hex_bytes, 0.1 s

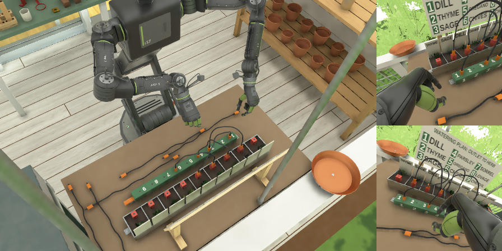R 69 1235 794, 20 98 3, 37 -4 -93, 12, tips 15 28 124, 15 66 126, 6 43 74, -10 40 66, -21 39 60. L 293 1304 902, -36 91 -21, -55 -3 84, 12, tips 15 -28 125, 15 -65 125, 7 -44 74, -10 -40 66, -22 -39 60. Base. Camera 2206, 2 85 53, 100 -3 0

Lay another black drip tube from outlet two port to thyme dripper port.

7257FD80A7F87587E1E138008008008008008008008008008008008008008008007F18278088027297F4E00800800800800800800800800800800800800800800800800800800
